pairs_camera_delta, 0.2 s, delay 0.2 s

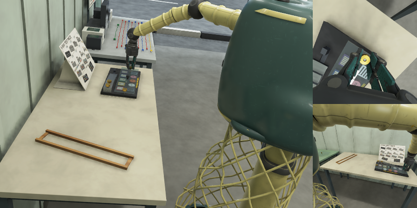R -185 -274 2054, -13 86 49, 95 -3 31, 23. Base. Camera 835, 13 -87 -48

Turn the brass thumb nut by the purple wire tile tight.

position x=+0 y=+0 z=-1 rotation rx=-4.2 ry=+28.1 rz=+16.1 grip=-8 | base forward=+0 left=+0 turn_left=+0.0
